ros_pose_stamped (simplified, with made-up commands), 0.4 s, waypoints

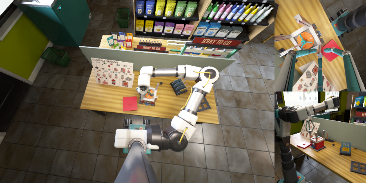R 364 -36 248, 4 0 -100, -40 92 -1, 31, tips 0 -22 199, 19 11 199, -19 11 200. Base. Camera 58 -4 1126, 36 1 -93, 3 -100 0
pose: {position: {x: 0.3637, y: -0.0360, z: 0.2480}, orientation: {x: -0.204, y: 0.979, z: -0.003, w: 0.020}}
gripper: {position: 0.0312}
thumb: {thumb_x: 0.0000, thumb_y: -0.0218, thumb_z: 0.1991}
index: {index_x: 0.0189, index_y: 0.0111, index_z: 0.1993}
middle: {middle_x: -0.0194, middle_y: 0.0110, middle_z: 0.1996}
base: {forward: 0.0000, left: 0.0000, turn_left: 0.000}

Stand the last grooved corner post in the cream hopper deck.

pose: {position: {x: 0.3853, y: -0.0392, z: 0.2939}, orientation: {x: -0.197, y: 0.980, z: -0.004, w: 0.024}}
gripper: {position: 0.0311}
thumb: {thumb_x: 0.0000, thumb_y: -0.0216, thumb_z: 0.1990}
index: {index_x: 0.0190, index_y: 0.0109, index_z: 0.1992}
middle: {middle_x: -0.0194, middle_y: 0.0111, middle_z: 0.1995}
